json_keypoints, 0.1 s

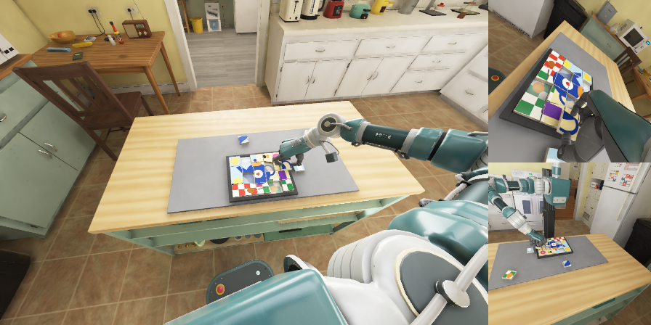R 414 -308 45, 0 -1 -100, 38 92 0, 20, tips 17 22 107, 17 70 108, 6 45 63, -10 43 56, -22 42 51. Base. Camera 121 -30 576, 55 -19 -81, -33 -94 0
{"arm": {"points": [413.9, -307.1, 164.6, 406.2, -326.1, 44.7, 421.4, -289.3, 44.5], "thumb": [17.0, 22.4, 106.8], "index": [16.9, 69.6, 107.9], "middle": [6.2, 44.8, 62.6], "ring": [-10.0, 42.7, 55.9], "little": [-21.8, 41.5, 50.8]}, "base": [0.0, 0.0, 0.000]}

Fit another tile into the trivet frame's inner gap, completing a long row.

{"arm": {"points": [430.8, -265.2, 163.4, 428.1, -276.9, 43.4, 435.3, -253.2, 43.4], "thumb": [16.8, 25.3, 105.4], "index": [17.9, 63.7, 105.9], "middle": [6.2, 44.9, 62.5], "ring": [-10.1, 42.9, 55.8], "little": [-21.4, 41.5, 50.7]}, "base": [0.1, 0.1, 0.000]}
